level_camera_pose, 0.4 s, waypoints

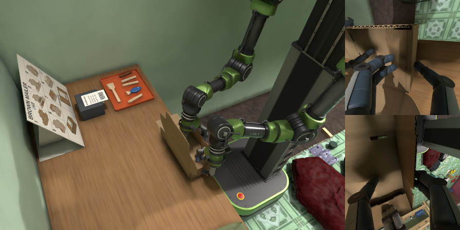R 164 974 694, 44 90 -7, 82 -37 44, 67, tips 0 -62 148, 12 20 147, -12 23 146. L 170 969 566, -26 94 22, 33 30 -89, 38, tips 0 33 145, 12 -26 146, -12 -20 146. Base. Camera 1019, 4 76 65, 100 -5 0
R541743424544590493582463544067t500500500i500500500m500500500 L542742392474594522533530411038t500500500i500500500m500500500 B500500500

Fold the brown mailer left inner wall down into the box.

R543747425551586497579455542052t500514503i500498500m500496499 L542743392492598518545520413035t500499500i500503500m500501500
